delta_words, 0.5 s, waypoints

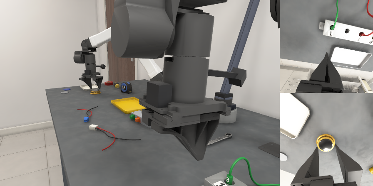R -268 241 1158, -1 100 -1, 97 0 -22, 52. L 91 163 275, -5 100 -3, 46 0 -89, 0. Camera 279, 0 24 97, 100 1 0

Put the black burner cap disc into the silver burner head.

R left 3 down 4 away 1 cw 2 tipleft 1 open 1
